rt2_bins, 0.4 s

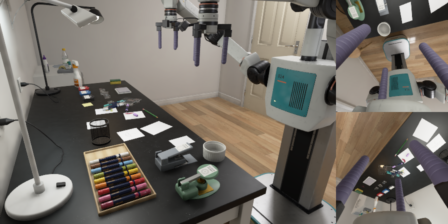R 505 -490 385, 0 0 -100, 2 100 0, 99. L 591 -39 373, 0 0 -100, 0 -100 0, 116. Camera 1068 628 488, -41 -84 -36, -90 44 0

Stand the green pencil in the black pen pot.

0 153 122 60 127 127 109 89 128 127 128 128 128 128 0
